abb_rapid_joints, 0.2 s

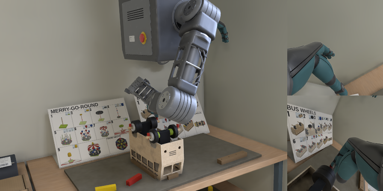R joints -30 18 -84 117 -72 -67 71, 50 117 224, 17 20 -96, 93 30 23, 0, tips 21 44 80, 17 48 125, 6 44 75, -10 41 66. L joints 49 34 -27 125 40 -115 44, 496 190 552, 0 0 -100, -100 0 0, 96, tips 15 12 123, 21 -106 124, 4 -106 125, -13 -107 122. Torso joints 581. Base. Camera -603 -1075 589, 43 88 -19, 89 -45 -6
T_ROB_R: MoveAbsJ [-30.3,17.8,-84.2,117.3,-71.5,-67.4,71.5], vmax, fine, tool0;
T_ROB_R: g_MoveTo 0.0;
T_ROB_R: Set_thumb [21.2,44.1,80.2];
T_ROB_R: Set_index [17.5,48.1,124.7];
T_ROB_R: Set_middle [6.4,43.6,74.7];
T_ROB_R: Set_ring [-10.1,40.6,66.1];
T_ROB_L: MoveAbsJ [49.2,34.1,-26.8,125.4,40.1,-115.0,44.0], vmax, fine, tool0;
T_ROB_L: g_MoveTo 96.0;
T_ROB_L: Set_thumb [15.1,12.0,123.1];
T_ROB_L: Set_index [21.1,-105.7,124.2];
T_ROB_L: Set_middle [4.0,-106.2,125.3];
T_ROB_L: Set_ring [-12.5,-106.9,121.5];
Set_torso [581.4];
Set_base [0.0,0.0,0.0];

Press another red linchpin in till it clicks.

T_ROB_R: MoveAbsJ [-30.1,18.0,-83.8,115.3,-71.3,-66.9,72.9], vmax, fine, tool0;
T_ROB_R: Set_thumb [21.4,43.8,80.0];
T_ROB_R: Set_index [16.5,48.0,124.6];
T_ROB_R: Set_middle [5.7,43.7,74.7];
T_ROB_R: Set_ring [-10.0,40.2,66.8];
T_ROB_L: MoveAbsJ [49.3,34.1,-26.8,125.4,40.2,-115.1,44.0], vmax, fine, tool0;
Set_torso [580.4];
